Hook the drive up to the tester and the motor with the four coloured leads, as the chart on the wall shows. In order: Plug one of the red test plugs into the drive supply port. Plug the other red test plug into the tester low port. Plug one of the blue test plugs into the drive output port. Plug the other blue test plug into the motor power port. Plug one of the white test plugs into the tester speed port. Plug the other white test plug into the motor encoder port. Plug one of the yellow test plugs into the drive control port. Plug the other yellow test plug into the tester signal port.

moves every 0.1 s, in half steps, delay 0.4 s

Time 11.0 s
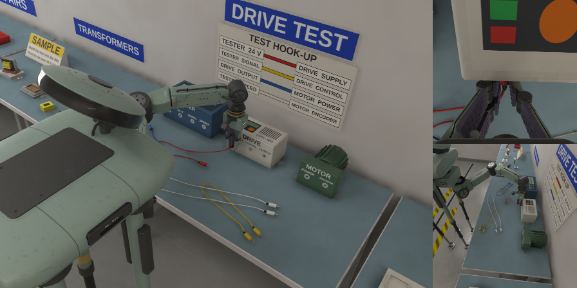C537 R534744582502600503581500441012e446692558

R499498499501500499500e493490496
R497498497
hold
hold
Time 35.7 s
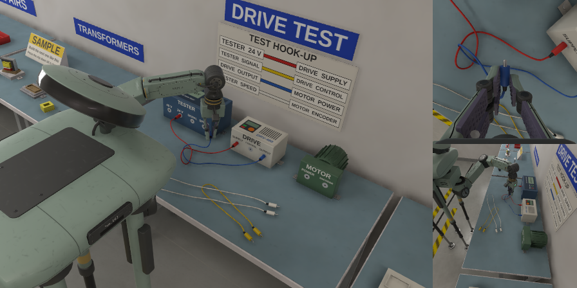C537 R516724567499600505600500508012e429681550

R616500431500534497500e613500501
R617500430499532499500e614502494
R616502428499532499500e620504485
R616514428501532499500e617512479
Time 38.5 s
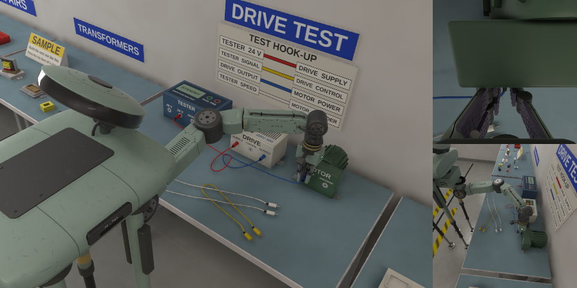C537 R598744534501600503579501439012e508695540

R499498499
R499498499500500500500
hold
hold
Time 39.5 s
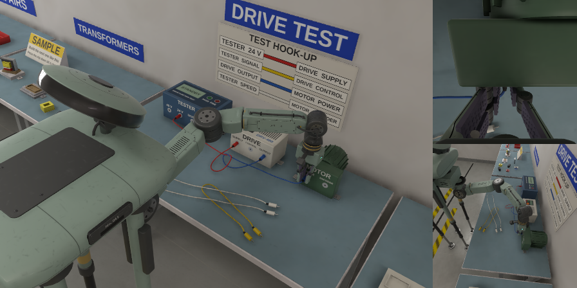C537 R598743534502600503579500439019e507694540

R486476486500504500500
R473466474500512500500
R458464465500526500500
R447472460500542500500e458480521
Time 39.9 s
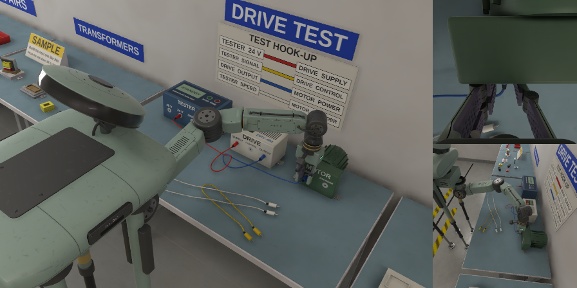C537 R597742534502600503579500439033e507693541

R441484460500558500500e451486525
R438492460500570500500e451498528
R437500462499578501500e455510529
R436506460499580501500e455516529
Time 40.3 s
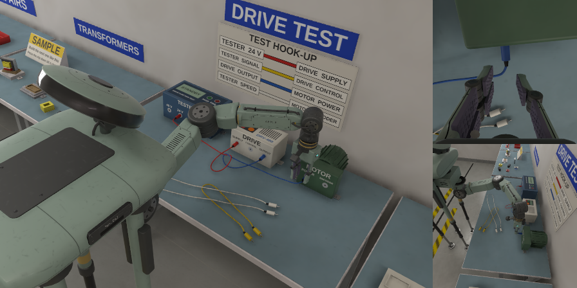C537 R589736527503600503567500426034e500689544

R437516462500578500500e460522528
R443530464500572500500e464530526
R451540470499560501500e474534522
R466546478499544501500e481534517
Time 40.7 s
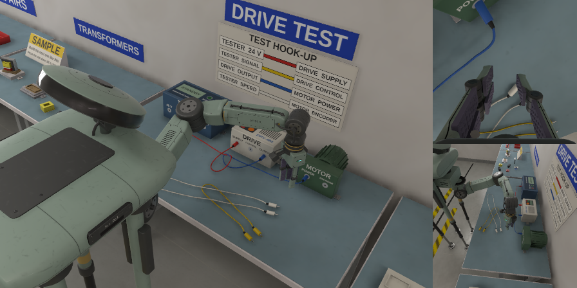C537 R576735519505600501520500402034e490690550

R480542486499526501500e489526512
R490530493499512501500
R497516497
R500508500
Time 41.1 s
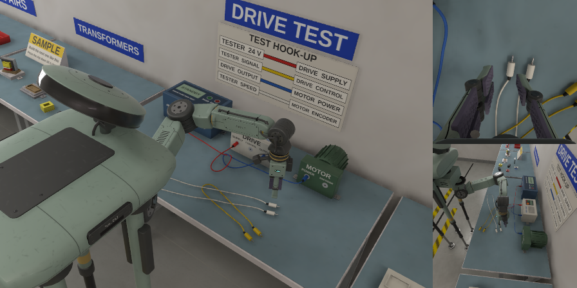C537 R566743513506600499477501403034e484696554

hold
hold
hold
R500508500500500500490
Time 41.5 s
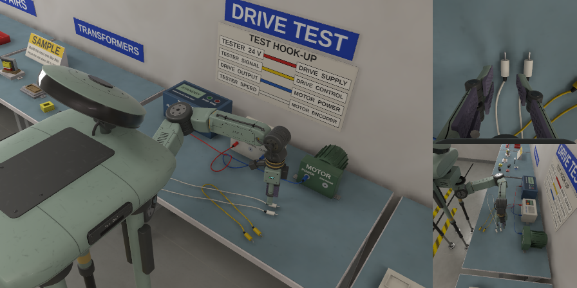C537 R565747512505600499471500404034e483699555

R500518500
R500528500
R500530500
R500524500
R500516500
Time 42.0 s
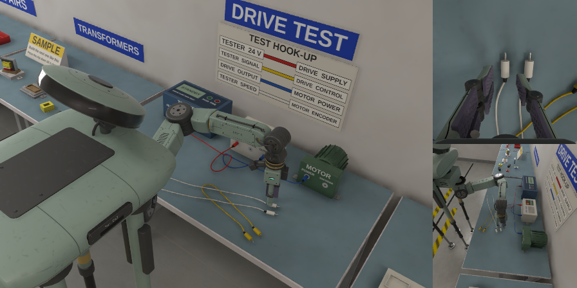C537 R565749512505600499471500404030e483700555

R500508500
hold
hold
R500500500500498500476
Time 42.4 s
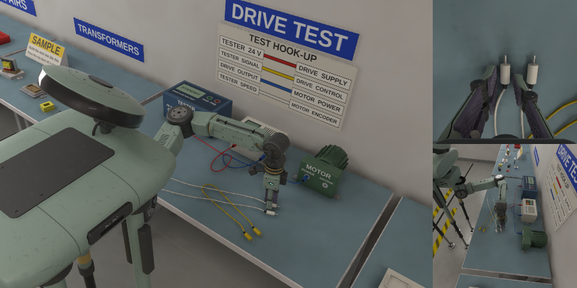C537 R565754512505600499471500404024e483703556

hold
hold
hold
hold
hold
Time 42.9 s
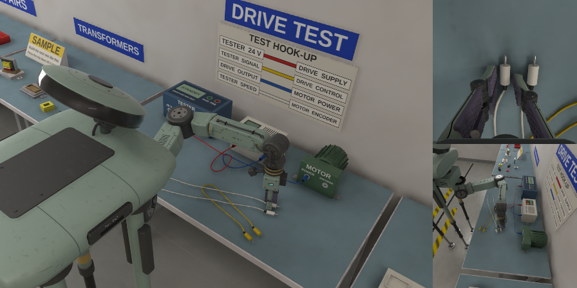C537 R565754512505600499472500404021e483703556

hold
hold
hold
hold
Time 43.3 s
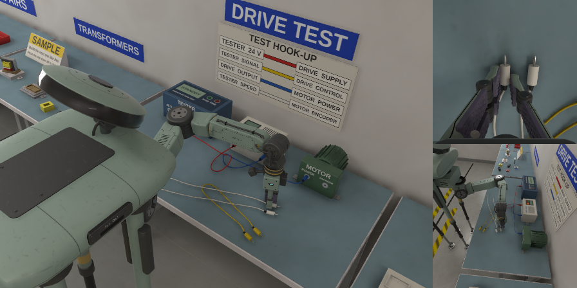C537 R565754512505600499472500404013e483703556

R500486500
R499468501e497480497
R492446509500498500500e489470497
R481432523500494500500e475466500
R463426545500486500500e449466507
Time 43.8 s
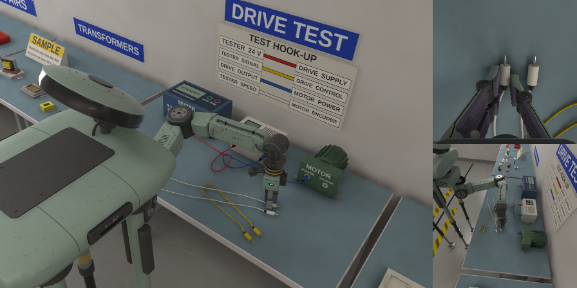C537 R565754512505600499472500404012e483702556

R443426565500478500500e427466510
R428432583500470500500e408474512
R417442595499462501500e400480509
R414464601500458503500e397490506
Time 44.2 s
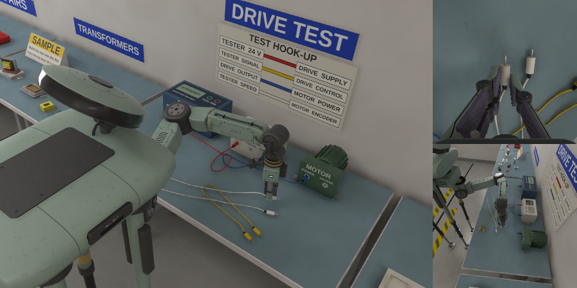C537 R562742515506600499475500403012e478696556

R416484599500458503500e400498503
R417498598501460501500e404504499
R416502599501458501500e405508495
R413502602501458501500e411508489
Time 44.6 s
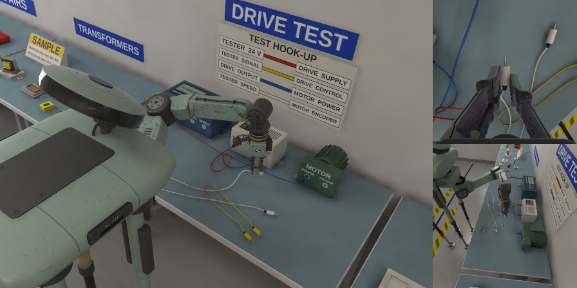C537 R547729533506600500499500400012e457692558

R414500601500458500500e418506485
R416500599500458500500e425508483
R416502599501458501500e432488476
R413508602500458503500e436474469
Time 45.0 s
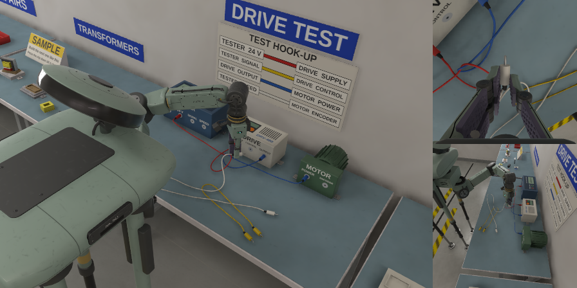C537 R529728553506600501528500404012e437693557

R416516602501458501500e447484474
R426532603500460500500e460512487
R440548600500466500500e479524499
R459556588501472501500
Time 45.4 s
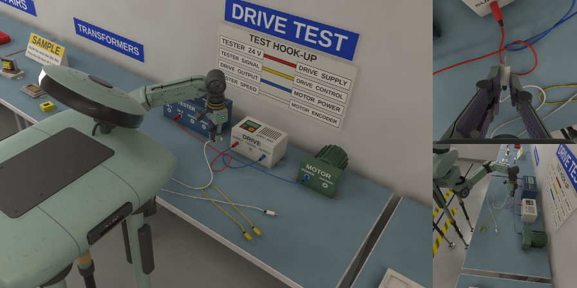C537 R511728574505600503556500417012e422692552

R480554570504480501500
R498542542
R506528523
R507512507500500500500
